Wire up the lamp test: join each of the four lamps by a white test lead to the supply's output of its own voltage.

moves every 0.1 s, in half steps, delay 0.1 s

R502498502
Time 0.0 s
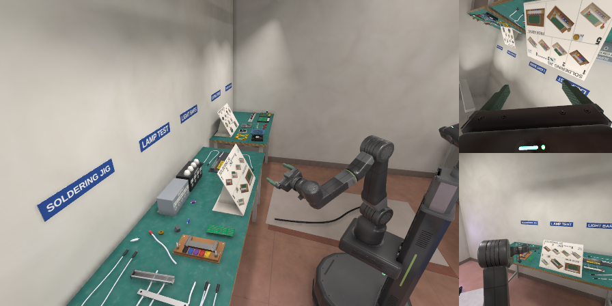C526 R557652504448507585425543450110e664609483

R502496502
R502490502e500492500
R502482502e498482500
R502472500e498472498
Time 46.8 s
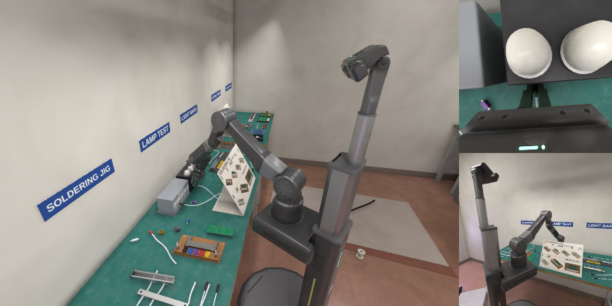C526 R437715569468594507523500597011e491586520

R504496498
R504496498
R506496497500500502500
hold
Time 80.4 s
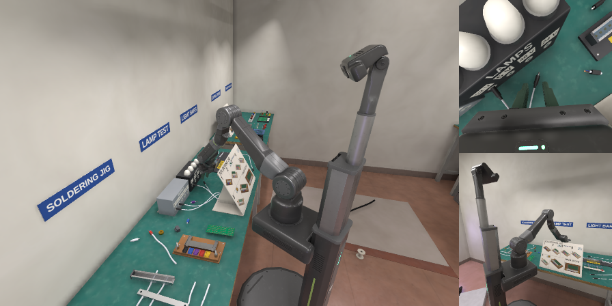C526 R453713587477594526575500566029e496584525

R495542511500522500500
R497538506502516500500
R500530502500508500500
R502520500
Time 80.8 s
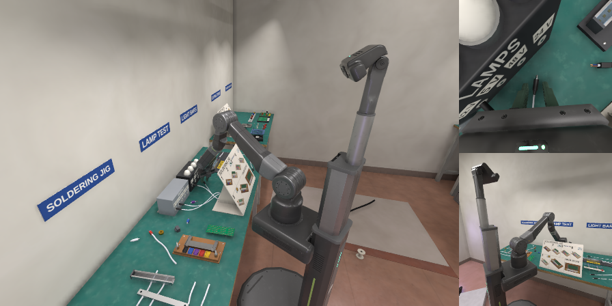C526 R452721589481594528582500557029e493590527

R502514500
R500508500
hold
R502500498
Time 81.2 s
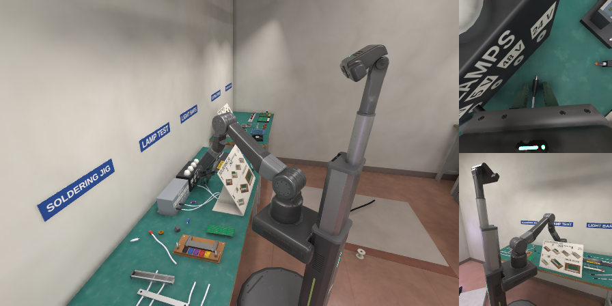C526 R452724589481594528583500556029e492593528

R502500498500500500471
hold
hold
hold
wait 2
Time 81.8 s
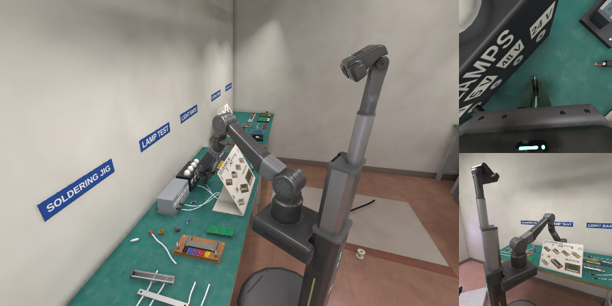C526 R452724589481594528583500556011e492593528

hold
hold
R500486498
R500472496500498500500
R497464494500488500500
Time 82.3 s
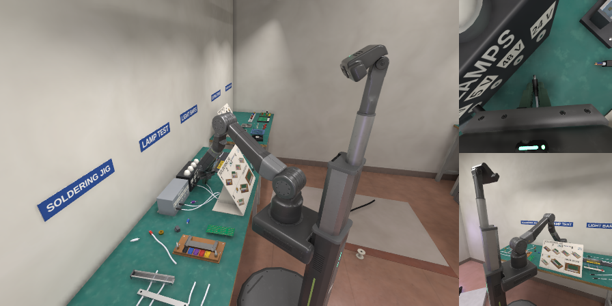C526 R452723589481594528583500556011e492592527

R495466491500478498500
R490476487498466498500
R488484481498456498500
R485492480498448500500
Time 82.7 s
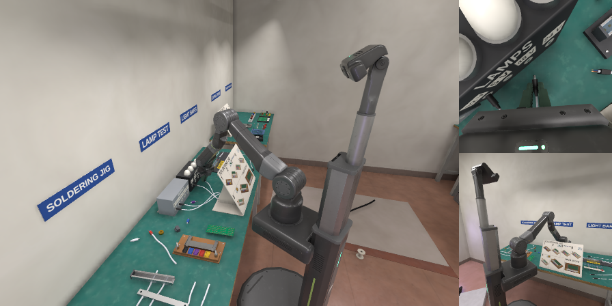C526 R451717587478594524573500569011e494588526

R485494478498444500500
R486494482500448502500
R488494483502456502500
R492496487500468502500
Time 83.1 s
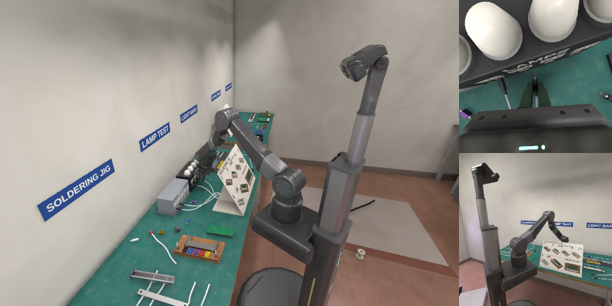C526 R447716583470595513542501591011e496587527

R495496491500478502500
R499498494500488502500
R500498496500494500500
hold
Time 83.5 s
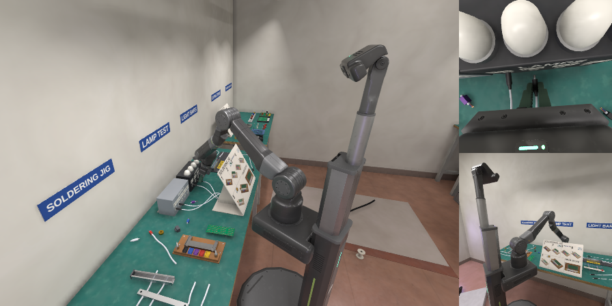C526 R446715581467594508525501597011e496586527

hold
hold
R494500501502498500500
R488500503
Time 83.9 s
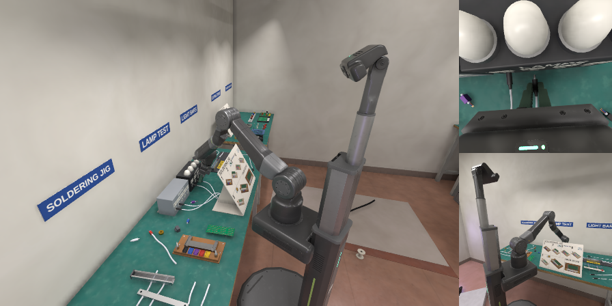C526 R446715581467594508524501597011e496587527

R486500504
R486500504
R486498504
R482496504502500502500
